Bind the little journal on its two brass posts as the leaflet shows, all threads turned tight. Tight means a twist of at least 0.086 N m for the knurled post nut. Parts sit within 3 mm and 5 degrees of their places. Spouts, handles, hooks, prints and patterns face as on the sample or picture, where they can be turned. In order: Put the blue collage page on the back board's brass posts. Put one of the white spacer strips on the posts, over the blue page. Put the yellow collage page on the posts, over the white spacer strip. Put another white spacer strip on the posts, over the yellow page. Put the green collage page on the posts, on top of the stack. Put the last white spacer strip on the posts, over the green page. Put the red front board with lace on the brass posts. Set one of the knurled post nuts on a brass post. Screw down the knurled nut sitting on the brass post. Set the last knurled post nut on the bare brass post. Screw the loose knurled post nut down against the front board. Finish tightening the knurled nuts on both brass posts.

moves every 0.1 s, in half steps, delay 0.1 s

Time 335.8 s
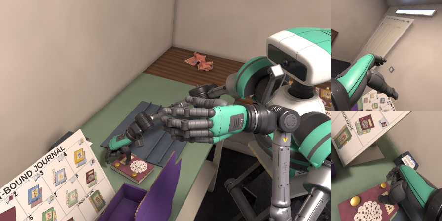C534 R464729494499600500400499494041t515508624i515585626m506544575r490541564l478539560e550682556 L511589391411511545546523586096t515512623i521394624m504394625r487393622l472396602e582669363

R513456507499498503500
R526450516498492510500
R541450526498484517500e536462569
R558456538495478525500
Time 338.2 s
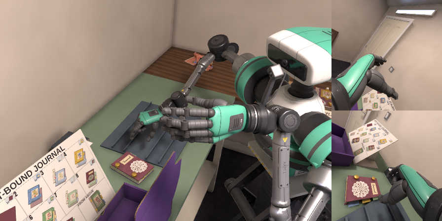C534 R486708508466593487414464465040t515509624i515585625m506544575r490541566l478539560e568637587 L511589391411511545546523586096t515512623i521394624m504394625r487393622l472396602e582669363

done
